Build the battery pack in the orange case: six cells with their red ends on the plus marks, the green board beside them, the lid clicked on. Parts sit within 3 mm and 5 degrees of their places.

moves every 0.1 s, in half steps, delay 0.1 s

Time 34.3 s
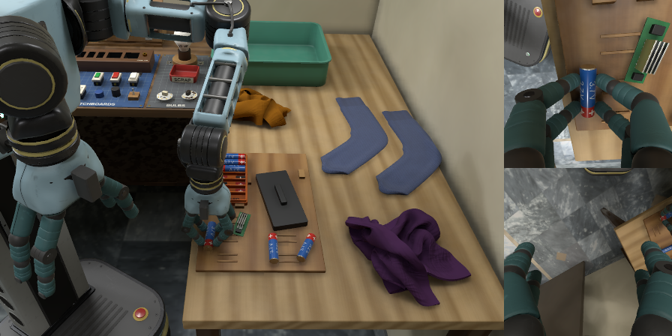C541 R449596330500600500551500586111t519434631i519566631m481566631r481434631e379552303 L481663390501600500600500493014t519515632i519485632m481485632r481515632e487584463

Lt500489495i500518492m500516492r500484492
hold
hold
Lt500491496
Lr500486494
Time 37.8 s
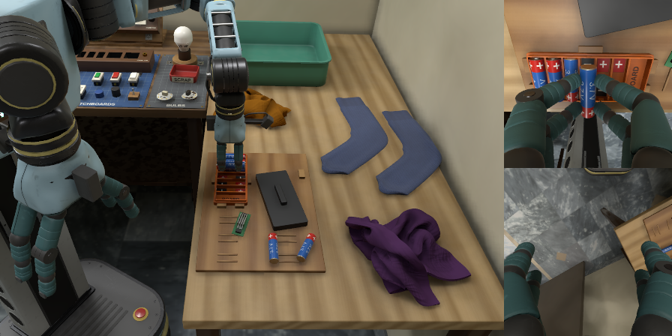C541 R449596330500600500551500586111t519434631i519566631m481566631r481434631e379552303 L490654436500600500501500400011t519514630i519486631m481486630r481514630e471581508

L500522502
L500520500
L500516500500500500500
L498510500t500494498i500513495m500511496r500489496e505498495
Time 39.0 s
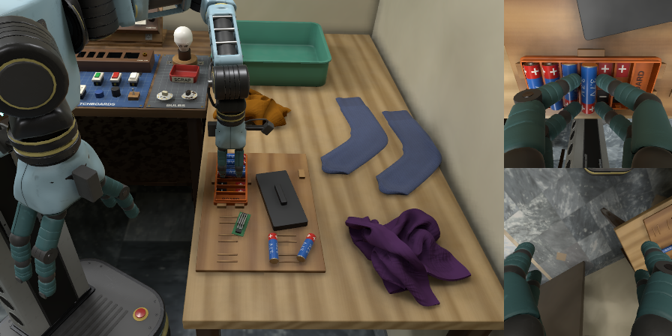C541 R449596330500600500551500586111t519434631i519566631m481566631r481434631e379552302 L490657436500600500500500400014t519514631i519485631m481486631r481515631e472580507

L498488500t500496500m500504500r500496500
Lt500496500m500504500r500496500
Lt500496500m500504500r500496500
L498502500t500496500m500504500r500496500
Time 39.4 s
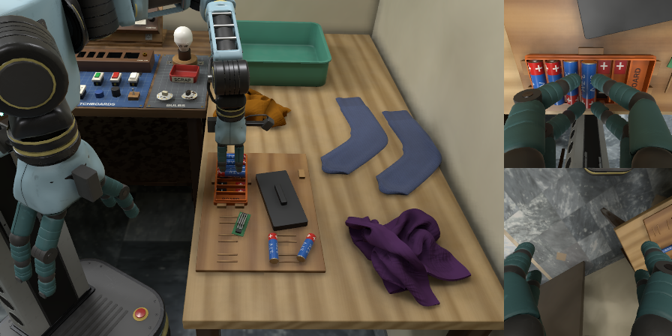C541 R449596330500600500551500586111t519434631i519566631m481566631r481434631e379552302 L490656436500600500500500400009t519509631i519485631m481491631r481510631e472580507

L498508500t500496500m500504500r500496500
L498512502t500496500m500504500r500496500
L500516502t500497499i500507498m500505498r500494498
L498518502t500494497i500514495m500512494r500488494
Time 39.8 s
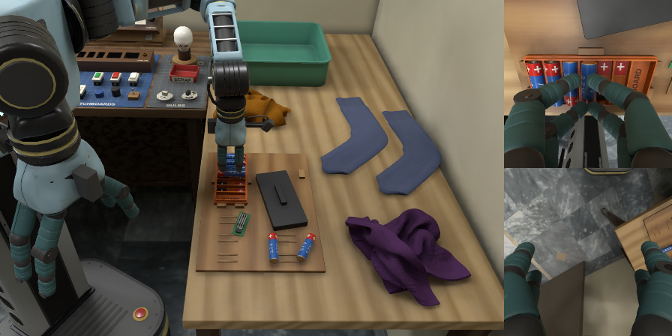C541 R449596330500600500551500586111t519434631i519566631m481566631r481434631e379552302 L490657436500600500500500400004t519505631i519485631m481493631r481507631e472580507

L498520500t500491495i500518493m500517491r500483491
L498520500t500495498i500509497m500512495r500489495
L498520502t500497499i500504499m500508497r500492497
L498520502r500493497
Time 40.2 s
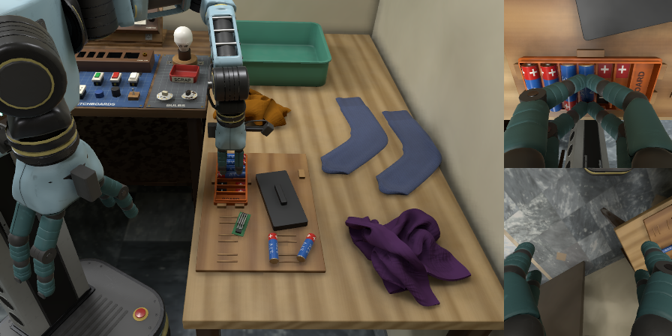C541 R449596330500600500551500586111t519434631i519566631m481566631r481434631e379552302 L490659436500600500500500400000t519504630i519492629m481494631r481505630e472581506

Lt500497499
hold
hold
L497500504t500499499i500503498m500507497r500494497
L500482500500496500500t500505501i500499500m500500499r500501499
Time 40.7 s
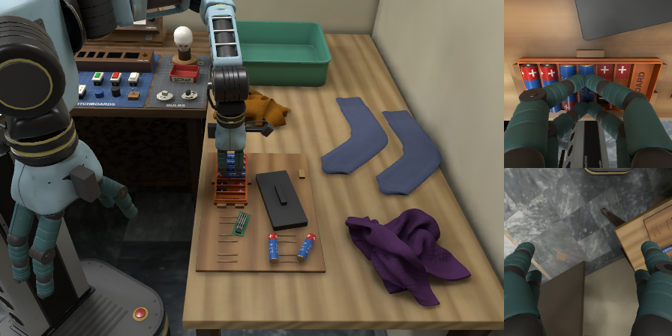C541 R449596330500600500551500586111t519434631i519566631m481566631r481434631e379552302 L490659436500600500499500400000t519503630i519491630m481494631r481506631e473581506

L507466485500484500500t500511501i500494501m500492500r500509500
L512454464500466500500t500512501i500492501m500489500r500511500
L523462435500444500500t500509501m500491501r500509501
L533478412500426500500i500496501e551484417
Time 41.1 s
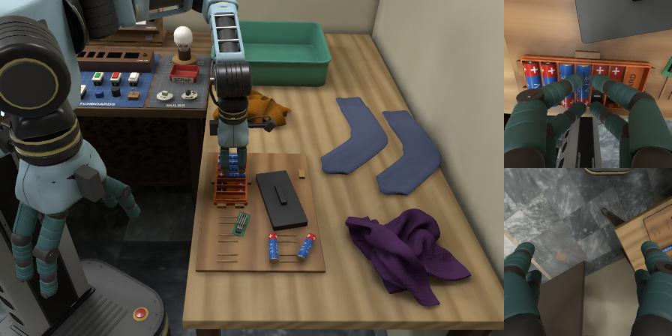C541 R449596330500600500551500586111t519434631i519566631m481566631r481434631e379552302 L492654432500600500513500401013t519514631i519486630m481486631r481514631e475580502

L540490399500416500500e553488402
L542496396500412498500r500501500e546488396
L542498396498410498500
L542498396498410498500
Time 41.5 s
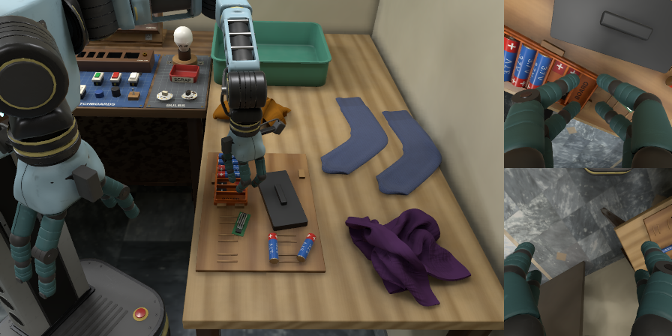C541 R450596330500600500551500586111t519434631i519566631m481566631r481434631e379552303 L498652417499600501554501416018t519517631i519483631m481483631r481517631e483578489

L540498397498412498500
L540498397498412498500
L539500405498418498500
L535498415498426498500
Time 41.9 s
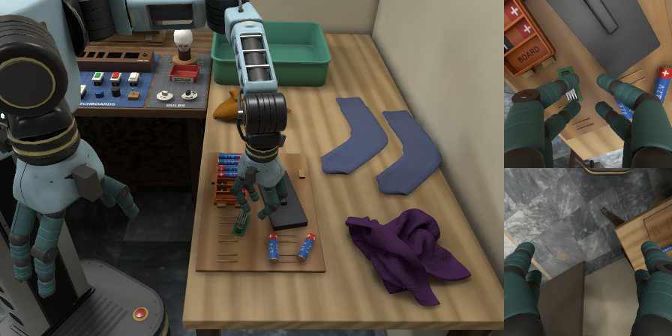C541 R449596330500600500551500586111t519434631i519566631m481566631r481434631e379553303 L506652398499600501590501457018t519517631i519483631m481483631r481517631e487578469

L528500434498442498500
L518500452498456498500
L511498473498474498500
hold
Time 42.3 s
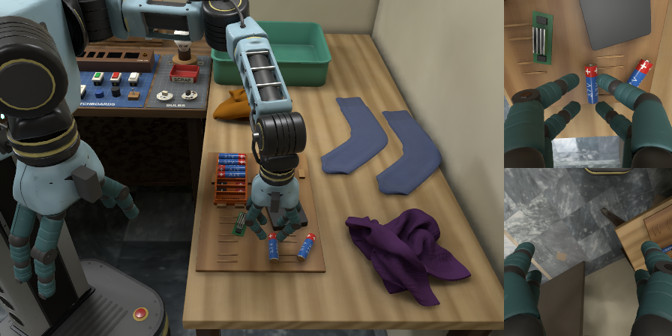C541 R449596330500600500551500586111t519434631i519566631m481566631r481434631e379553303 L512652384500600501600500497018t519517631i519483631m481483631r481517631e486580454

hold
hold
hold
hold
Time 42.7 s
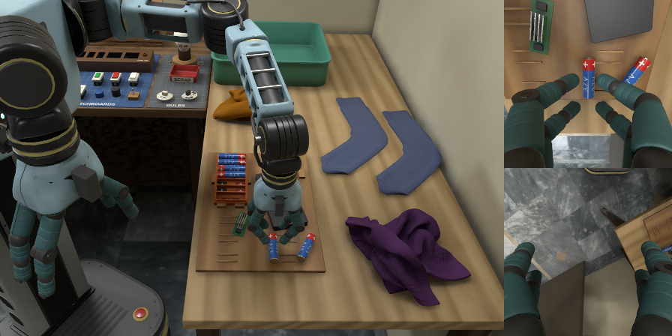C541 R449596330500600500551500586111t519434631i519566631m481566631r481434631e379553303 L512652383500600500600500500018t519517631i519483631m481483631r481517631e486580454

L500500502
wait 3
L497524504
L497548504500500502500
L500554502
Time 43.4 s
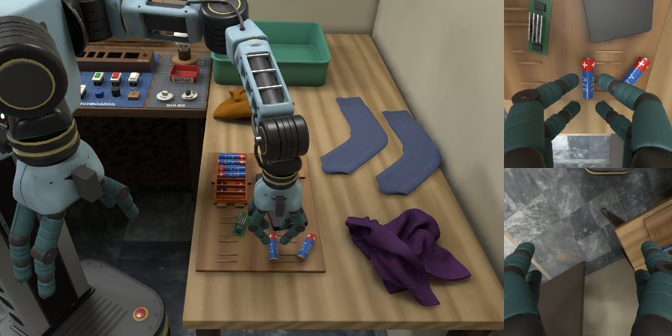C541 R449596330500600500551500586111t519434631i519566631m481566631r481434631e379553303 L512655383500600500600500500018t519517631i519483631m481483631r481517631e486582453

L500540502
L500524502
L498514502
L498508502
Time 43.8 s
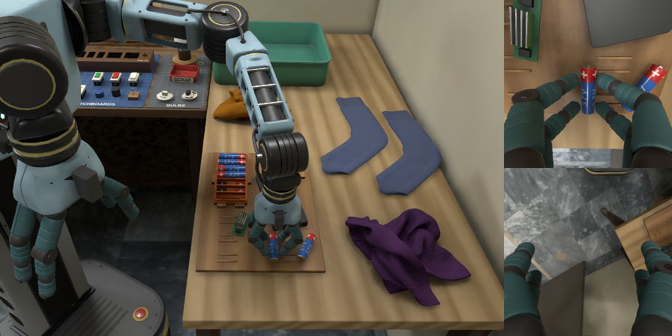C541 R449596330500600500551500586111t519434631i519566631m481566631r481434631e379553303 L512662383499600500600501500018t519517631i519483631m481483631r481517631e486585452

L498504502
hold
hold
Lt500495500i500505500m500505500r500495500
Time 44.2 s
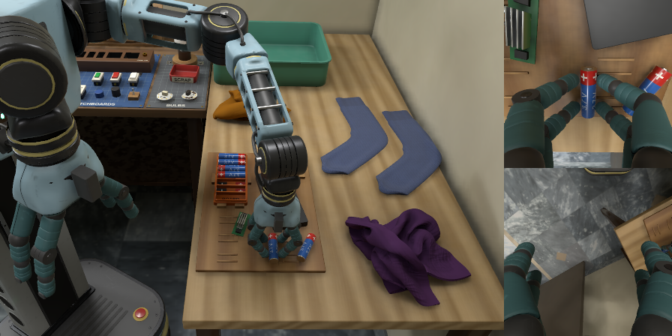C541 R449596330500600500551500586111t519434631i519566631m481566631r481434631e379553303 L512663383499600500600501500018t519517631i519483631m481483631r481517631e486585452

hold
Lt500495500i500505500m500506500r500495500
L498500502t500497499i500505498m500505498r500495498
Lt500494497i500511495m500511495r500489495
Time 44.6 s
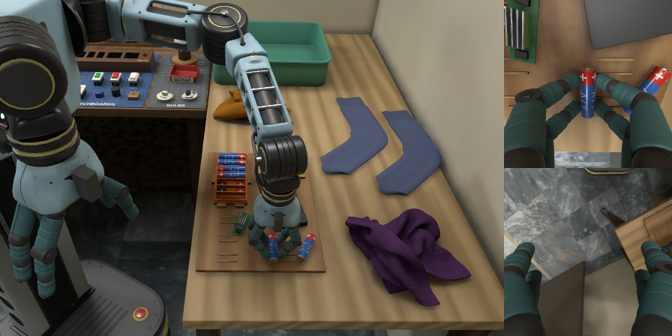C541 R449596330500600500551500586111t519434631i519566631m481566631r481434631e379553303 L512663383499600500600501500013t519514631i519485631m481486632r481515631e486585452

Lt500490495i500517492m500517492r500484492
hold
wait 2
L500480502
L497462506500502500500
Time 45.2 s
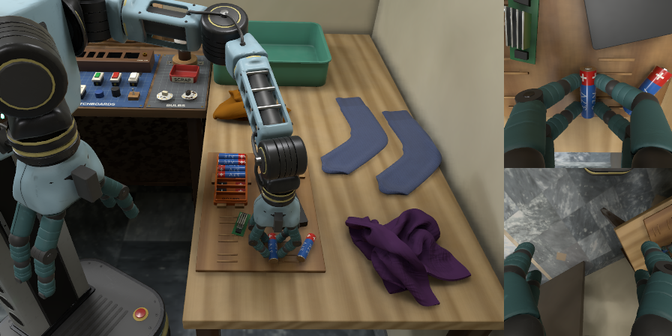C541 R449596330500600500551500586111t519434631i519566631m481566631r481434631e379553303 L512663383499600500600501500011t519514631i519486631m481486631r481514631e486585452

L490452521500518500500
L478458543500540500500t500497499i500505498m500506497r500494498
L465470573500568500500t500496499i500506498m500507497r500493498
L462484579500572500500t500501503i500497504m500499503r500503504e502482582
